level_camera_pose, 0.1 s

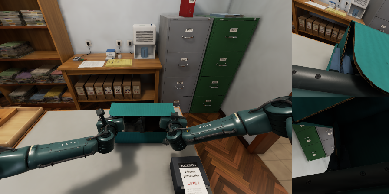R 125 441 485, 7 25 97, -99 -9 9, 3. L -158 444 478, -7 24 97, 99 -9 9, 3. Base. Head -3 36. Camera 596, 0 58 81, 100 0 0
R531610371507525597401491509003 L461611369493524597599491509003 B500500500 E500500

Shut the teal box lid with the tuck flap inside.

R532615370502530596400495504000 L459617368498529596600496504000
